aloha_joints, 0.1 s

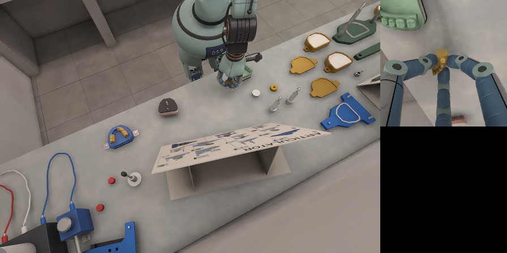R joints 19 11 134 6 27 20, 305 -110 50, 1 0 -100, 72 -69 1, 11, tips 0 -17 147, 11 6 147, -9 5 147. Torso joints 259. Base. Camera 678 -425 706, -38 14 -91, 43 90 -5
[0.326, 0.197, 2.334, 0.108, 0.464, 0.343, 0.08, 0.000, -0.017, 0.147, 0.011, 0.006, 0.147, -0.009, 0.005, 0.147, 0.259, 0.000, 0.000, 0.000]

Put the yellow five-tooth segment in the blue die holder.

[0.328, 0.168, 2.329, 0.102, 0.497, 0.349, 0.00, 0.000, -0.003, 0.140, 0.007, -0.002, 0.144, -0.004, -0.005, 0.142, 0.259, 0.000, 0.000, 0.000]
